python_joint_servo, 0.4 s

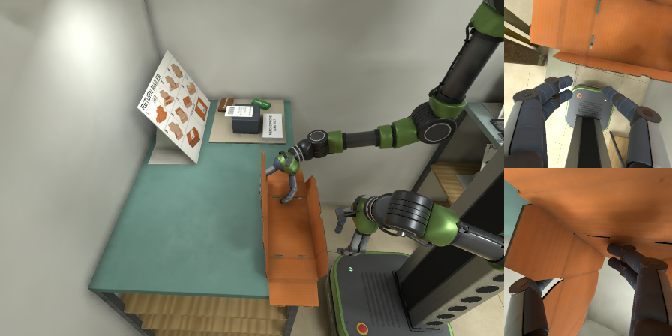R joints 4 -5 81 89 -28 141, 560 -92 894, 38 77 -51, -92 27 -28, 59, tips 0 -39 145, 12 36 146, -12 37 146. L joints -15 -22 126 31 -76 105, 378 99 953, 30 5 -95, 11 -99 -1, 44, tips 0 30 145, 12 -30 146, -12 -31 146. Torso joints 739. Base. Camera 590 497 1646, 5 -69 -73, -100 -5 -2
right.servo_j([0.071, -0.081, 1.417, 1.550, -0.496, 2.456])
right.gripper.move(0.059)
right.move_thumb(0.000, -0.039, 0.145)
right.move_index(0.012, 0.036, 0.146)
right.move_middle(-0.012, 0.037, 0.146)
left.servo_j([-0.269, -0.388, 2.206, 0.548, -1.319, 1.834])
left.gripper.move(0.044)
left.move_thumb(0.000, 0.030, 0.145)
left.move_index(0.012, -0.030, 0.146)
left.move_middle(-0.012, -0.031, 0.146)
torso.move(0.739)
base.move(0.000, 0.000, 0.000)

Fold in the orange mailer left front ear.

right.servo_j([0.062, -0.078, 1.390, 1.618, -0.482, 2.363])
right.gripper.move(0.066)
right.move_index(0.012, 0.050, 0.148)
right.move_middle(-0.012, 0.038, 0.146)
left.servo_j([0.176, -0.392, 2.105, 0.779, -1.534, 1.556])
left.gripper.move(0.050)
left.move_thumb(0.000, 0.034, 0.145)
left.move_index(0.012, -0.033, 0.147)
left.move_middle(-0.012, -0.033, 0.147)
torso.move(0.738)
